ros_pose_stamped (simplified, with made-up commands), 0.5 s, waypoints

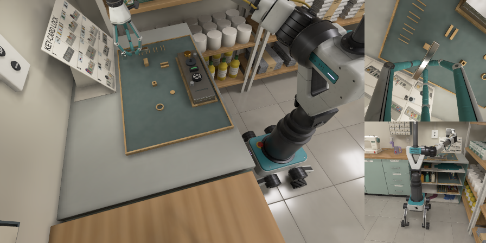R 693 -433 960, 0 0 -100, 0 100 0, 22, tips 0 -21 199, 14 8 199, -12 8 199. Base. Camera 609 313 1466, -7 -53 -84, -97 24 -7
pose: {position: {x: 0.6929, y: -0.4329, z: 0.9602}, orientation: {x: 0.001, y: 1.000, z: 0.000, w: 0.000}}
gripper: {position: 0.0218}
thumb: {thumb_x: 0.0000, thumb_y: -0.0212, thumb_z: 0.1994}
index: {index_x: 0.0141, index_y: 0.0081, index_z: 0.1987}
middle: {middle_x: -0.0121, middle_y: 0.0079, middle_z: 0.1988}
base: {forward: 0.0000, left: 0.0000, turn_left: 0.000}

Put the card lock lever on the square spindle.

pose: {position: {x: 0.5917, y: -0.3972, z: 0.9968}, orientation: {x: -0.004, y: 1.000, z: -0.007, w: -0.010}}
gripper: {position: 0.0066}
thumb: {thumb_x: 0.0000, thumb_y: -0.0154, thumb_z: 0.1974}
index: {index_x: 0.0112, index_y: 0.0060, index_z: 0.1976}
middle: {middle_x: -0.0071, middle_y: 0.0038, middle_z: 0.1978}
